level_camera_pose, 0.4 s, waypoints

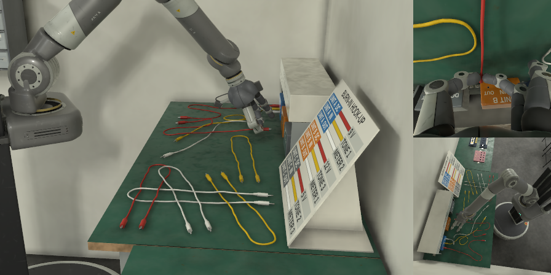R 181 530 1509, 46 89 0, 17 -9 98, 3, tips 0 -16 159, 30 104 172, 0 11 161, -30 98 175. Base. Camera 560, 0 35 94, 100 0 0
R545632627546589500517491598003t500500500i500500500m500500500r500500500 B500500500

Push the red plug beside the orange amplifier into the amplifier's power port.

R545632627546589500517492598000t500510494i500492504m500486491r500496501
